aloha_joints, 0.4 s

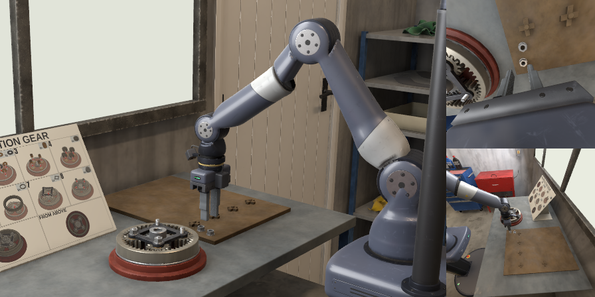R joints -13 43 84 1 52 9, 528 110 71, 0 1 -100, 7 -100 -1, 31. Torso joints 542. Base. Camera -532 1415 673, 60 -76 -25, -78 -62 2
[-0.226, 0.757, 1.462, 0.010, 0.915, 0.149, 0.28, 0.542, 0.000, 0.000, 0.000]

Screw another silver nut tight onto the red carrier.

[-0.217, 0.789, 1.469, 0.000, 0.881, 0.102, 0.28, 0.542, 0.000, 0.000, 0.000]
